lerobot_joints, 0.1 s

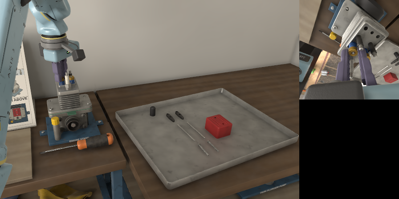R joints 34 29 22 93 -31 71 -74, 551 -174 184, -1 0 -100, 71 -70 -1, 14. Torso joints 479. Base. Camera -201 -146 507, 81 -33 -48, -36 -93 3
{"j1.pos": 34.5, "j2.pos": 29.4, "j3.pos": 21.7, "j4.pos": 93.1, "j5.pos": -31.5, "j6.pos": 70.8, "j7.pos": -74.4, "grip.pos": 20, "t1.pos": 478.7, "forward.pos": 0.0, "left.pos": 0.0, "turn_left.pos": 0.0}

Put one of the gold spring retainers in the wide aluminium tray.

{"j1.pos": 34.5, "j2.pos": 29.2, "j3.pos": 21.7, "j4.pos": 92.8, "j5.pos": -31.5, "j6.pos": 71.3, "j7.pos": -74.6, "grip.pos": 0, "t1.pos": 478.7, "forward.pos": 0.0, "left.pos": 0.0, "turn_left.pos": 0.0}
